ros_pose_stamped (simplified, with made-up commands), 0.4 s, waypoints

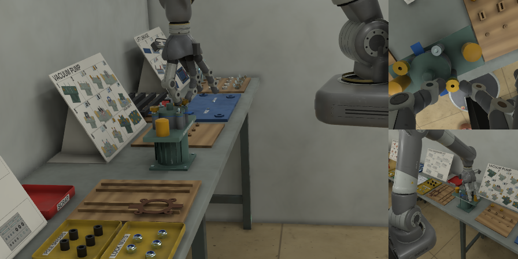R 540 122 188, 0 0 -100, -27 -96 0, 22, tips 0 -25 176, 30 109 169, 0 20 177, -30 108 169. Base. Camera -160 1557 541, 41 -87 -27, -91 -41 -6
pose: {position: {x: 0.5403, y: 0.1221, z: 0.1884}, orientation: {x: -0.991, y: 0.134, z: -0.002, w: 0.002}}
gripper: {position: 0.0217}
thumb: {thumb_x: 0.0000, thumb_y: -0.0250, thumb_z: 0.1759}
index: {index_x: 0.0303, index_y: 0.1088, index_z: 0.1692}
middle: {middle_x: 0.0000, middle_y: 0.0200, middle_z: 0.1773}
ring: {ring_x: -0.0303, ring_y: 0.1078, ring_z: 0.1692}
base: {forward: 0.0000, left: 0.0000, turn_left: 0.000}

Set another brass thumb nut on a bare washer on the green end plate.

pose: {position: {x: 0.5392, y: 0.1219, z: 0.1879}, orientation: {x: -0.849, y: 0.528, z: -0.002, w: 0.002}}
gripper: {position: 0.0066}
thumb: {thumb_x: 0.0000, thumb_y: -0.0239, thumb_z: 0.1759}
index: {index_x: 0.0303, index_y: 0.1090, index_z: 0.1693}
middle: {middle_x: 0.0000, middle_y: 0.0182, middle_z: 0.1773}
ring: {ring_x: -0.0303, ring_y: 0.1084, ring_z: 0.1692}
base: {forward: 0.0001, left: 0.0000, turn_left: 0.000}
